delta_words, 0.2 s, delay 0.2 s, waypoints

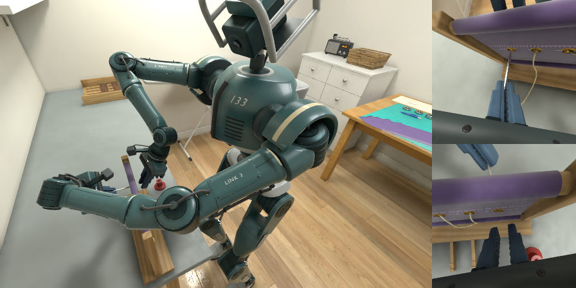R -244 566 505, -44 88 -18, -57 -12 81, 14. L -329 542 442, 13 75 64, 39 56 -73, 2. Base. Camera 685, 2 60 80, 100 -3 0

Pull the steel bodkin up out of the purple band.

R left 11 up 3 near 8 L right 33 down 9 away 23 tipaway 0 close 2
